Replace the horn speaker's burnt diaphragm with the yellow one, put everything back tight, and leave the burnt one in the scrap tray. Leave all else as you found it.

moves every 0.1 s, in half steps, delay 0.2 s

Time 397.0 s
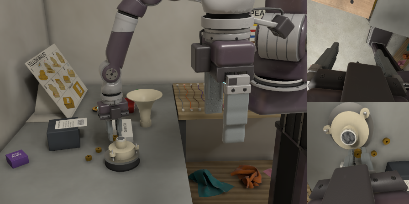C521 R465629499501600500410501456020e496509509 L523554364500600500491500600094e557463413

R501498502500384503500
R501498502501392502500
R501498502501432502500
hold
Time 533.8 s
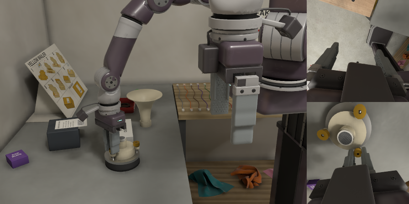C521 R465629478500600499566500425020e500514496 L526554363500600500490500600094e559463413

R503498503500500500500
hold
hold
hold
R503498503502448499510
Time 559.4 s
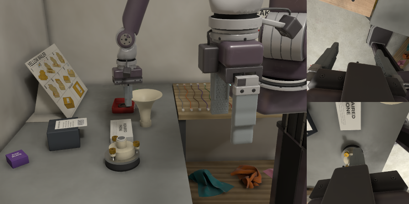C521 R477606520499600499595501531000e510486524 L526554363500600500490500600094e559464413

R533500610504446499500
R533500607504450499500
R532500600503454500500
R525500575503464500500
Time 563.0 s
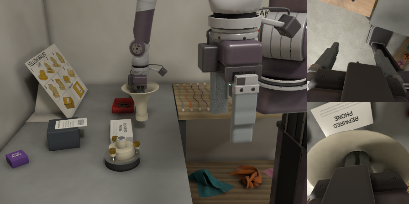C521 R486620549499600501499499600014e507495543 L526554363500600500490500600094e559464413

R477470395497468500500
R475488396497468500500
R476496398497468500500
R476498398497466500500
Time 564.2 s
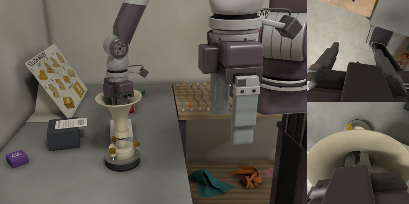C521 R471608489500600501437499578015e508492505 L526554363500600500490500600094e559463413

hold
hold
hold
hold
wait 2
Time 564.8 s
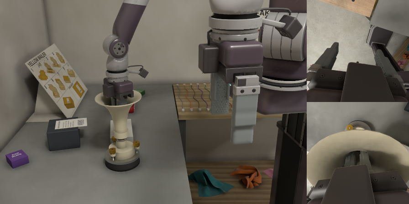C521 R471608488500600500437500578015e508493505 L526554363500600500490500600094e559464413

R501502502
R501506502
R501508502
R501508502
R501506502
R501506502500496500500
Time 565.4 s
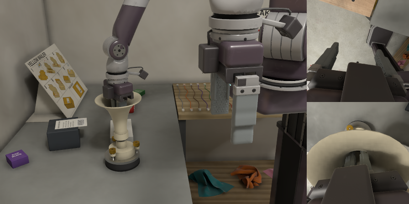C521 R471609488500600500437500578015e508494504 L526554363500600500490500600094e559464413

R501504502500460500500
R501500502500416500500
R501500502500394500500
R503500503501388502500
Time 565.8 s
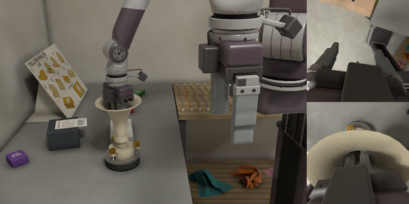C521 R471611488500600500428500569015e507495504 L526554363500600500490500600094e559464413

R503500503501388502500
R501500502500388500500
R501498502500388500500
R501498502500390503500
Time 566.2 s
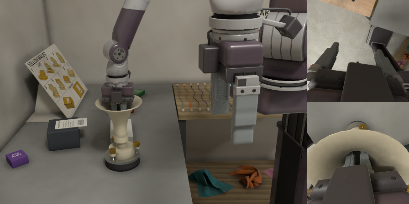C521 R471611488500600500400500504015e507496504 L526554363500600500490500600094e559464413

R501498502500390503500
R500498500501388502500
R500500500500388500500
R498500501498390501500
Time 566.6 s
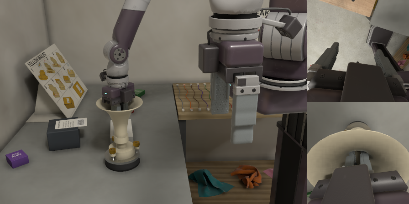C521 R471612488500600500440500420015e507496504 L526554363500600500490500600094e559464413

R500500500498426501500
R500502500498472501500
hold
hold
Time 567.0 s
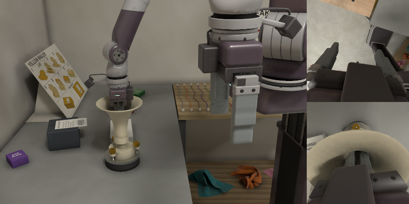C521 R471612489501600501506501400015e506496504 L526554363500600500490500600094e559464413

R501502502497550503500
R503502500497598503500
R503502500498616501500
R503502503498618501500
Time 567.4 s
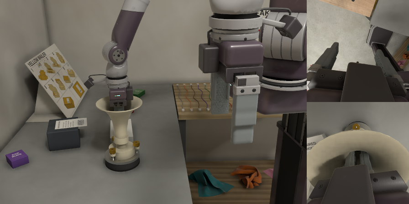C521 R471612489501600501507501400015e506496504 L526554363500600500490500600094e559464413

R503502503498618501500
R501502502498618501500
R504502502500616503500
R504502502501616502500
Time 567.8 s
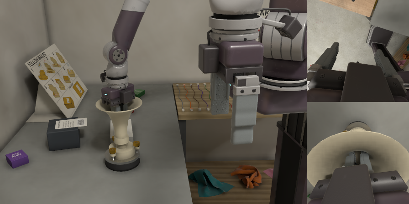C521 R471613489501600500429500429015e506496504 L526554363500600500490500600094e559464413

R504502502500616500500
R504502502500616500500
R504502502500616500500
R504502502500618500500
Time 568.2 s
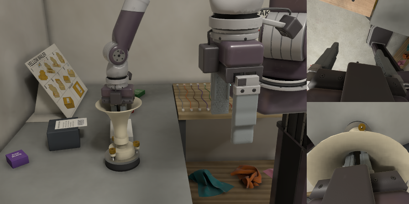C521 R471613489500600500400500510016e506496504 L526554363500600500490500600094e559464413

R504502502497618500500
R504502502497616500500
R504502502497616500500
R504502502497616500500
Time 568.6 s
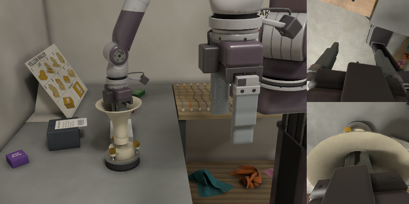C521 R471613489500600500454500589016e506496504 L526554363500600500490500600094e559464413

R504502502497616500500
R504502502497616500500
R504502502496616501500
R504502502496616501500
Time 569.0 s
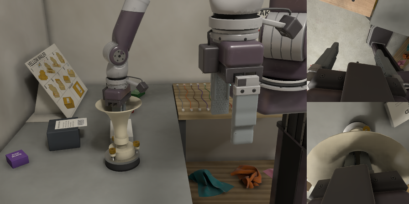C521 R471613489500600501539499592016e506496504 L526554363500600500490500600094e559464413

R504502502496616501500
R504502502496616501500
R504502502496616501500
R504502502497616503500
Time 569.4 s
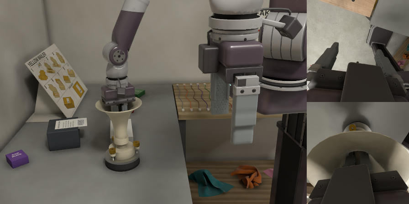C521 R471613489500600501592499539016e506497504 L526554363500600500490500600094e559464413

R504502502497616503500
R504502502497610503500
R504502502497568503500
R504502502497524503500
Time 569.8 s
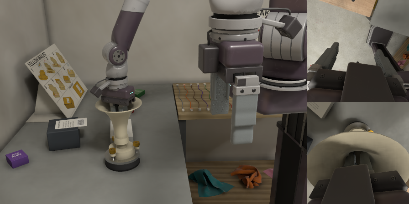C521 R471613489501600501583500444016e506497504 L526554363500600500490500600094e559463413

hold
hold
R504498502497452503492
R504494502497402503492
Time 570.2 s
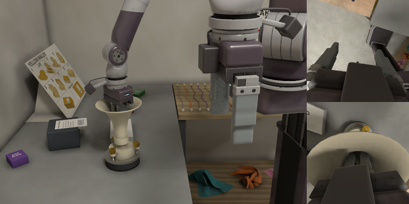C521 R471613489501600501563500422016e506497504 L526554363500600500490500600094e559463413

R503492503498386501495
R504492502500384500500
R503494500501384502500
R501496502500384503500
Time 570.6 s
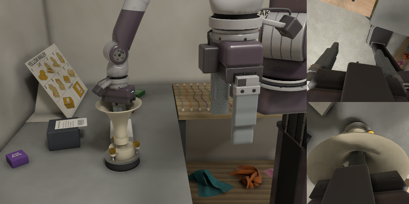C521 R471612489500600500595500470000e506496504 L526554363500600500490500600094e559464413

R501498502500384500500
R503498503502384499500
R503498503500384500500
R501498502500386500500
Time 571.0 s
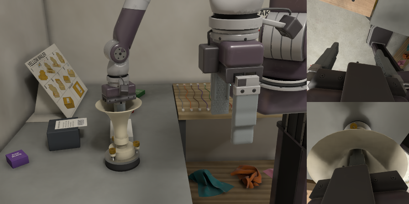C521 R471611488500600500584500555000e507495504 L526554363500600500490500600094e559464413

R501500502501386502500
R501500502501384502500
R503498503500384500500
R503498503502386499500
